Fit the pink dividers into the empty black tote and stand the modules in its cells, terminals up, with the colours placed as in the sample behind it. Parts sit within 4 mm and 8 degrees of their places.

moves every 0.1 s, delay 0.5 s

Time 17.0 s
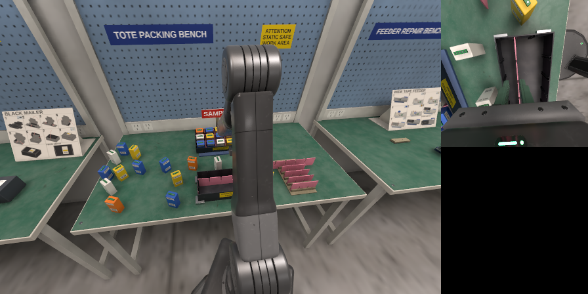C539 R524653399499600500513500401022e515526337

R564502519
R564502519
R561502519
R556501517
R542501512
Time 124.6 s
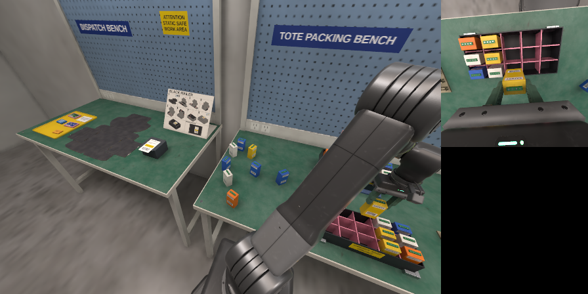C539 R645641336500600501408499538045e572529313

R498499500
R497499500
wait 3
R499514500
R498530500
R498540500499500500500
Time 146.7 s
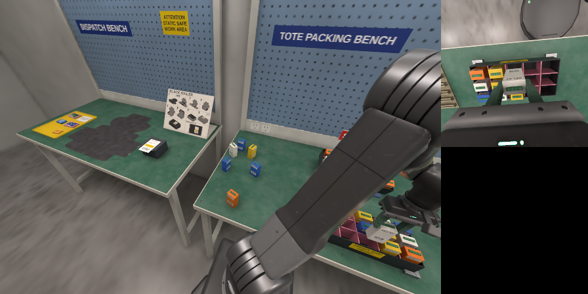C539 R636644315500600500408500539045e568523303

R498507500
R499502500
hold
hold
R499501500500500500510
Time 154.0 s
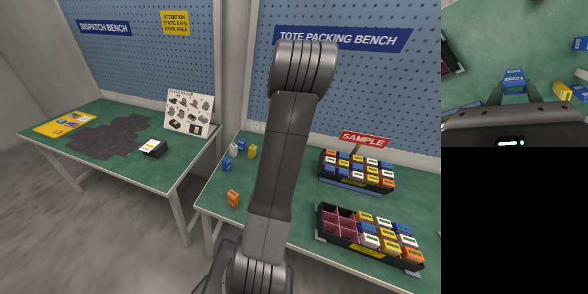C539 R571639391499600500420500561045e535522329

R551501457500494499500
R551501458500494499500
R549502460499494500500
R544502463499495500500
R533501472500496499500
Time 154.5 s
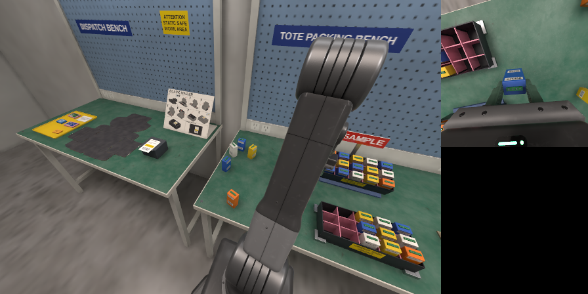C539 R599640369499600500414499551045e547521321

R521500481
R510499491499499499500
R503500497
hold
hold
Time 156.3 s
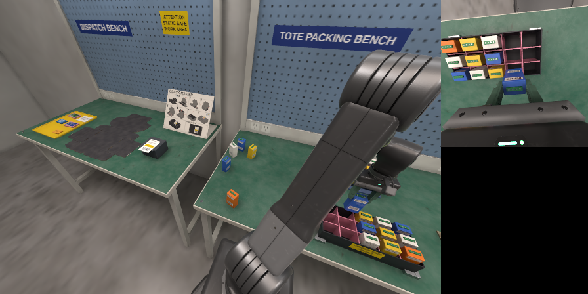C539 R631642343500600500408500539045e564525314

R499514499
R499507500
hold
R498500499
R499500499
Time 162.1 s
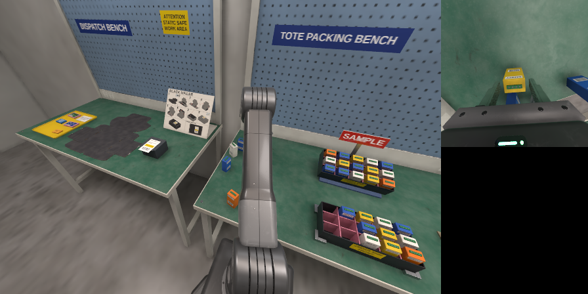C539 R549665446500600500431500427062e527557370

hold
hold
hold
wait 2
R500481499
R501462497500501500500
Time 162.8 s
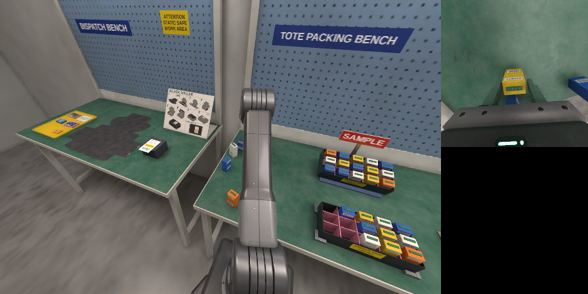C539 R549666447500600500431500428045e527558371

R506447490500508500500
R513444481500515500500
R523455466500518500500
R532472453500519500500
R537487446500517500500
R538496444500516500500
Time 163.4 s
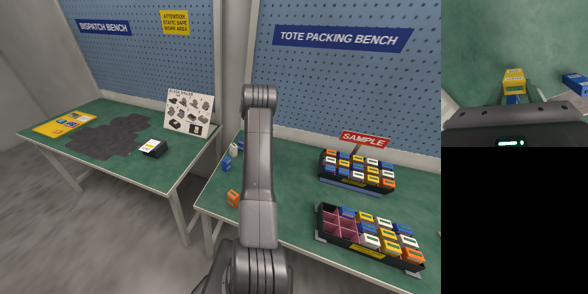C539 R549656446500600500430500429045e527554368

R538500443499515500500
R537500443499515500500
R537500443500514500500
R538500443500514500500
R538500444499515500500
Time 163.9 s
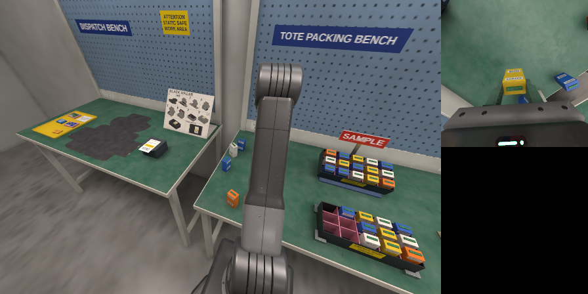C539 R564639424500600501411500455045e532536351

R537501444499515500500
R537501444499515499500
R537500444499515499500
R538500444500514500500
R538500443500514500500
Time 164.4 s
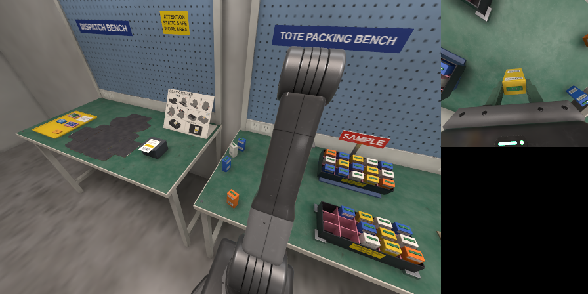C539 R584640394499600501402499482045e541526334

R538501443499515499500
R537501444499515499500
R535500447499514500500
R532500452499512500500
R525500463499509499500
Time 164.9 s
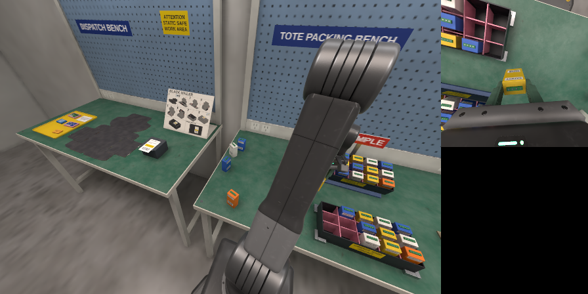C539 R605640364499600501400499510045e549522321

R517499476500506499500
R508499489500503499500
hold
R499499500
hold
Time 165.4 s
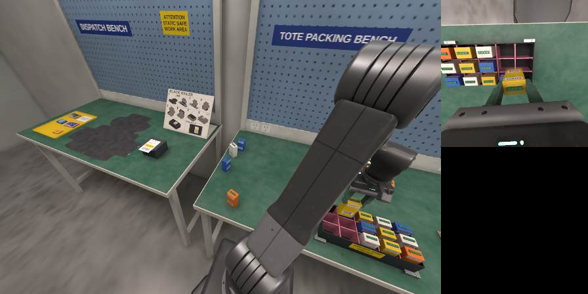C539 R623641336499600500406499535045e558521310

hold
hold
R498499500
R497499501
hold
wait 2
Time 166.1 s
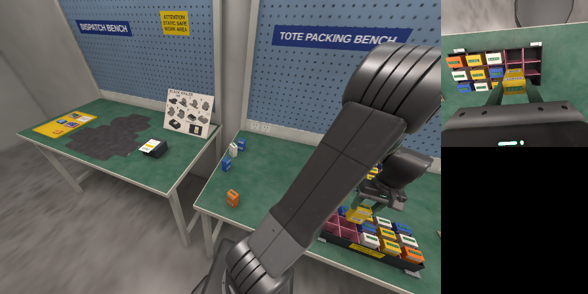C539 R627641332500600500408500538045e561521308

R499515500500501500500
R499531500
R499541500
R499542499
R498535499
R498525499
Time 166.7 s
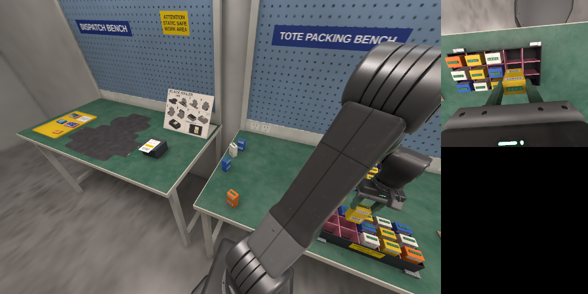C539 R626641332500600500408500538045e560521308

R498515500
R499508500
hold
hold
R499501500500500500510
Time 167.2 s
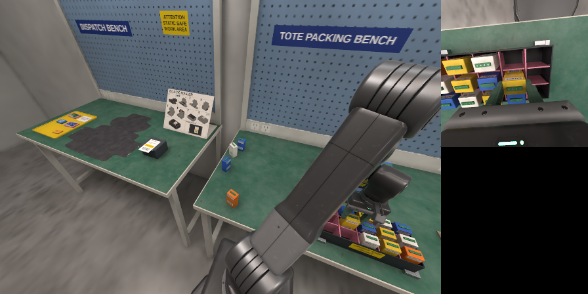C539 R626661332500600500408500539045e571529315

R499501500500500500504
hold
hold
R499499499
hold
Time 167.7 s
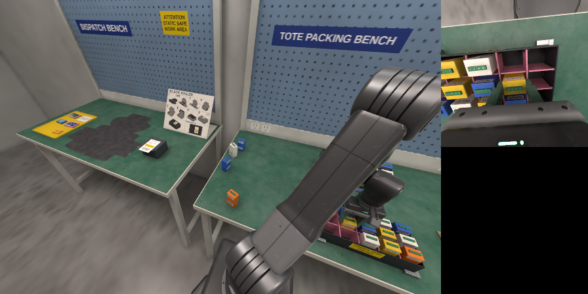C539 R626665332500600500408499539045e574531317

hold
hold
R499482500
R497466501500499500500
R485460509500496500500
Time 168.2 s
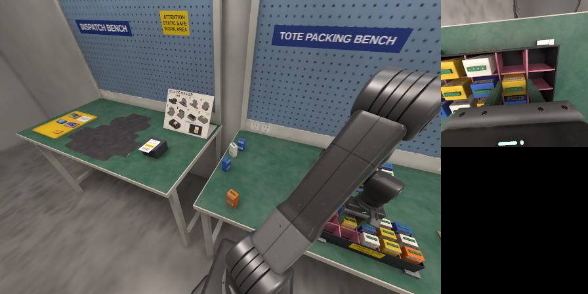C539 R626666332499600500408499539049e574532317

R472465519500493500513
R460479529500489500500
R453493535500485500500
R449501538500483500500
R448503538500483500500
R448503537500484500500
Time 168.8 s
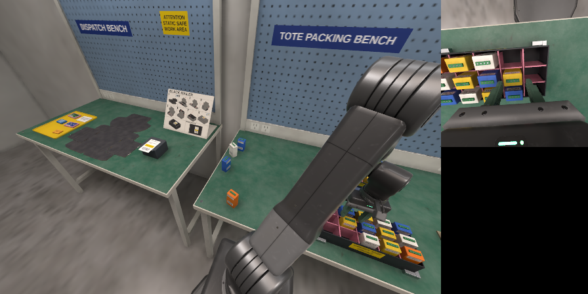C539 R624654334499600501407499537049e566526314

R449503538500484501500
R449503538501484501500
R449504538501484501500
R448504537501484500500
R448504538500484500500
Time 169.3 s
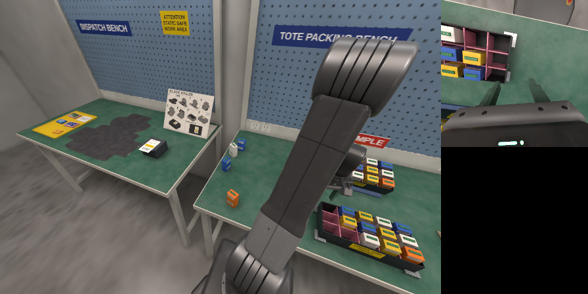C539 R599650352500600500401500511062e550521317

R449503538500484501500
R449503538501484501500
R449503538501484501500
R449503538500484501500
R449504538500485501500
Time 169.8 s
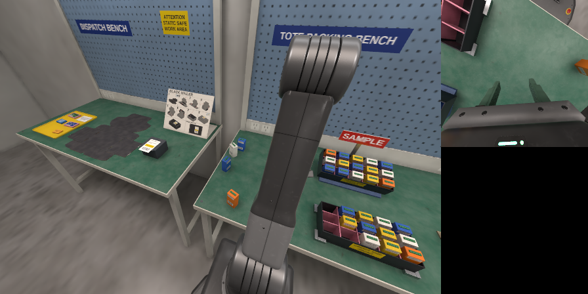C539 R572652372501600500402500481062e537521325

R449504538501484501500
R450503537501484501500
R450503537501484500500
R453503535501485500500
R457503531500487501500
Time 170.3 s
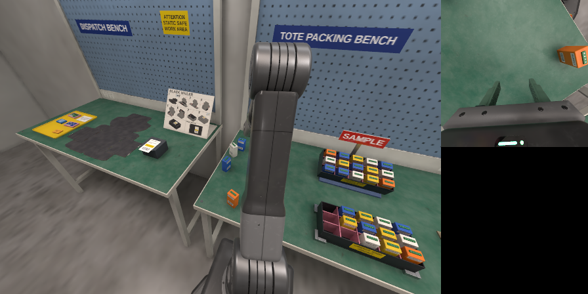C539 R545653393500600499412500452062e524525336

R468502523500490501500
R480501515501493501500
R491499507
hold
R500499499500500500500
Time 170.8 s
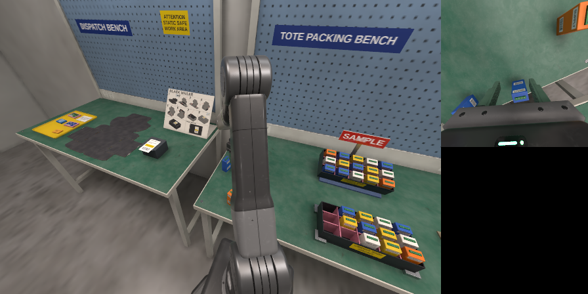C539 R518655413501600500430500429062e511532346

hold
hold
hold
hold
R502499498
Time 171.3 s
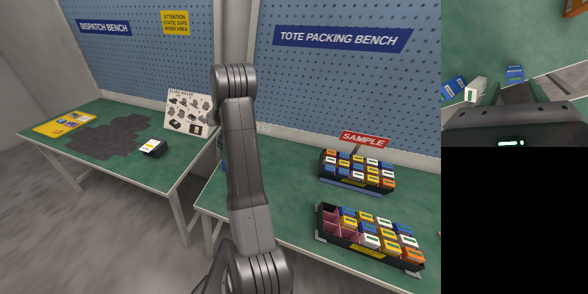C539 R508656420500600500438500422062e506536350

hold
R502499498
hold
hold
R500499499
R500505499
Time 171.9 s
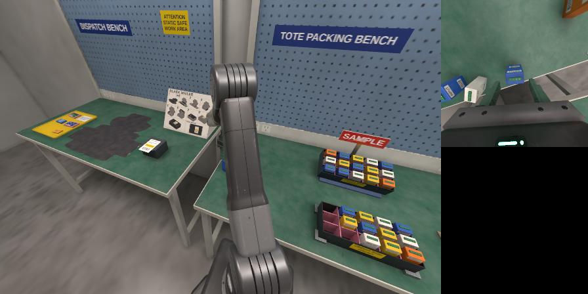C539 R508656420500600500438500422062e506536350

R499516498
R499523497
R500522498
R501516498
hold
R500501499
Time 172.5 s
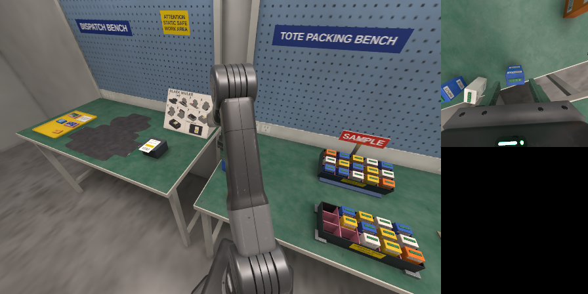C539 R508658420500600500438500422062e506537351

R500499499500500500472
hold
hold
hold
hold
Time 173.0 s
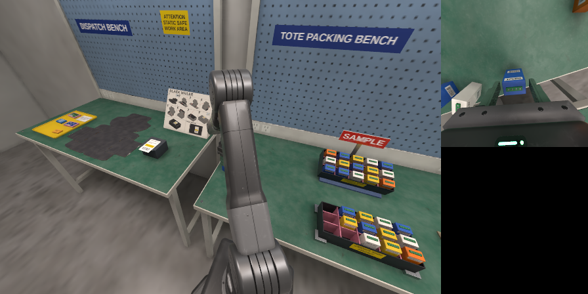C539 R508666420500600500438500422062e505541355

hold
hold
hold
R501482499
R502463498501501500500
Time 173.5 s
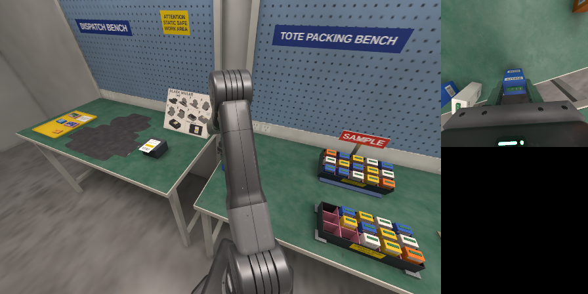C539 R508666420500600500438500422045e505541355

R508447492501507500500
R516444485500514500500
R529455474499518500500
R541471464499519500500
R548486458500517500500
R550495456500516500500
R551500455500515500500
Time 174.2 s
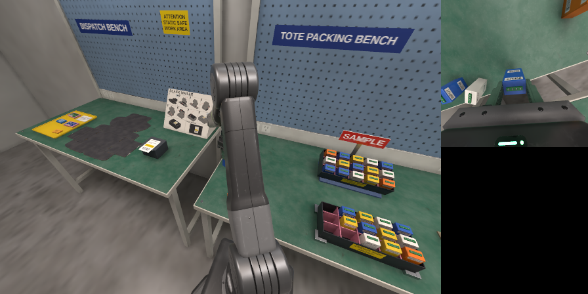C539 R509653418500600501434500425045e508534347

R551501455500515500500
R551501455499514499500
R550501455499514499500
R550500456500515499500
R551500455500515499500
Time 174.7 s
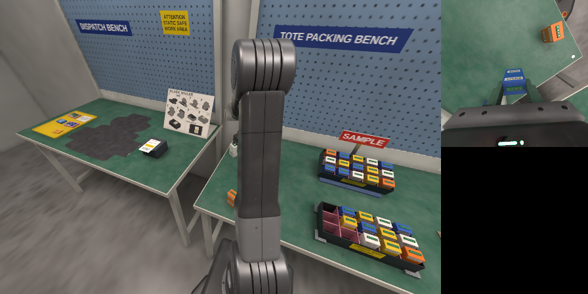C539 R530639400499600501414500450045e518521330

R551501455499514499500
R550501456499514500500
R550501456500515500500
R551501456500515499500
R551501455499514499500
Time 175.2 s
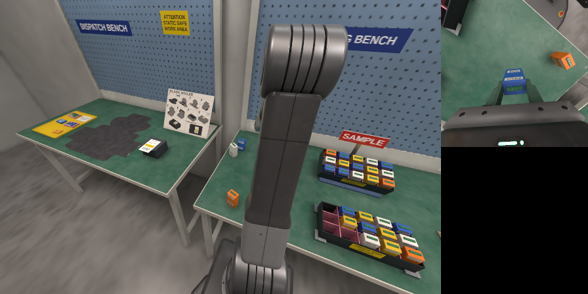C539 R557640377499600501403500475045e528516317

R551501456499514499500
R551501456499514499500
R550501456499514499500
R548501458499514499500
R544501462499513499500
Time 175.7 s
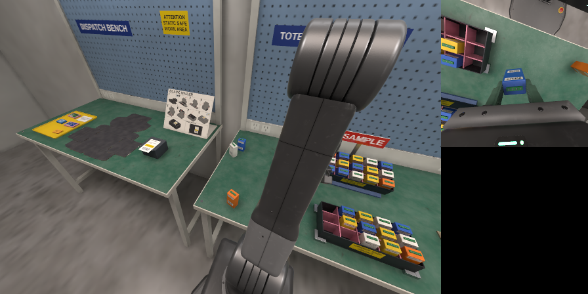C539 R585640353499600501400499503045e538515309

R533501471500510499500
R522500481500506500500
R511499491
hold
hold
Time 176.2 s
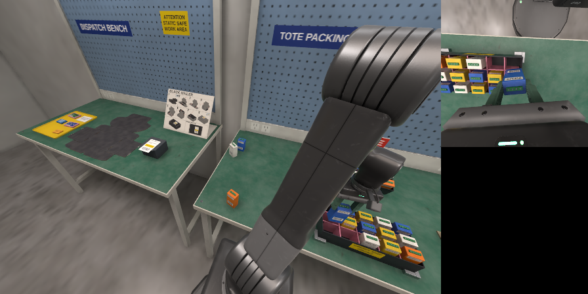C539 R611641330499600500404499529045e551517304

R499500500
hold
hold
R498499500
R497499501
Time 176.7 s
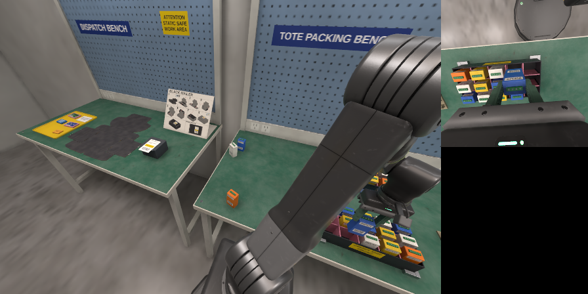C539 R622641321499600500408499539045e557519303

hold
hold
hold
R499515500
R500531500500501499500
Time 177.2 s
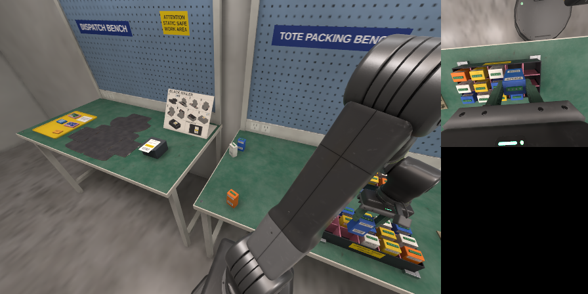C539 R622641321499600500408499539045e557519303

R500541500
R499542500
R499535500
R499524500
R499514500
R498508500
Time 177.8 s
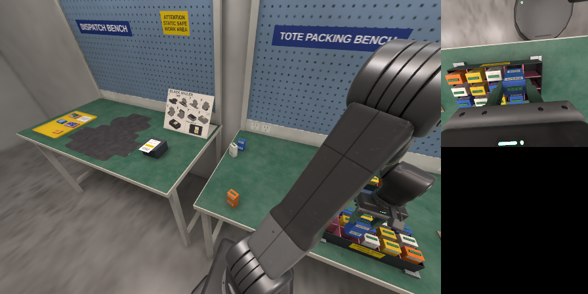C539 R622648321500600500408500539045e561521305

hold
hold
R499501499500500500510
R499501499500500500504
hold
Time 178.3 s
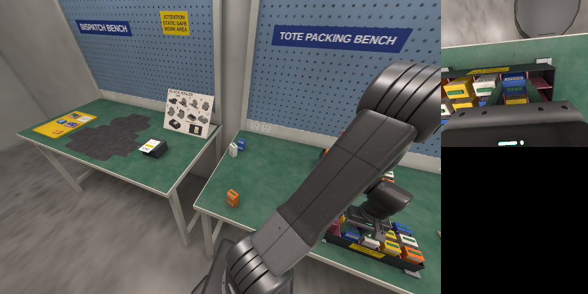C539 R622665321500600500408500539045e572528312

hold
hold
hold
hold
hold
R499481500
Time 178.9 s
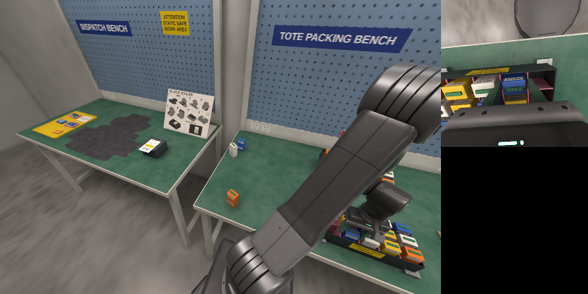C539 R622666321500600500408500539055e573529312

R496464501
R479459507500501500500
R462467515500503500513
R447482520500505500500
R440496523500505500500
R437503524500505501500
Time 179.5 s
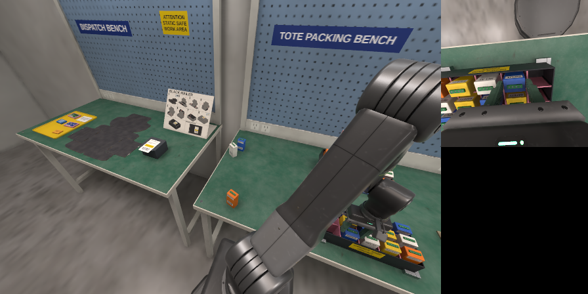C539 R621661321500600500408500539049e571527311

R436504525500506501500
R436505525500506501500
R436505525500506501500
R436505525501506500500
R436505525501505500500
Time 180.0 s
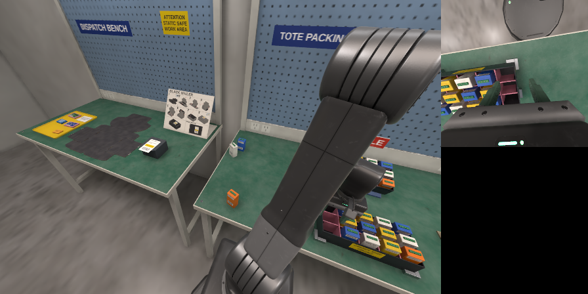C539 R598650331501600500411501545062e549517307

R436505524501505501500
R437505525501506502500
R437505525501506502500
R437505525500506501500
R439505524500505501500
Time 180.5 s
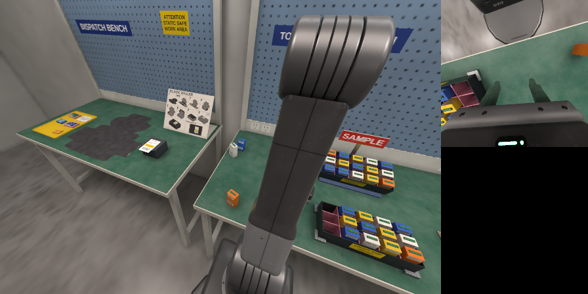C539 R563652344501600499417501555062e533514309

R444504522501505501500
R458503516501504501500
R472502511
R486502506500501502500
hold
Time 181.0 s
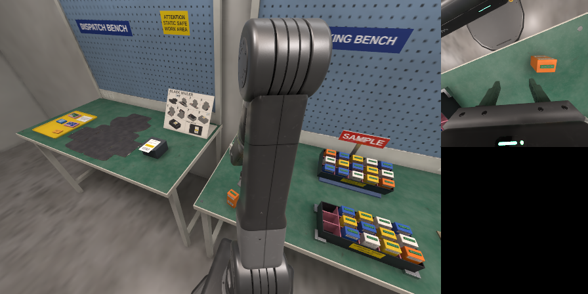C539 R530655357501600499423501564062e519515314

hold
hold
hold
hold
R501499499
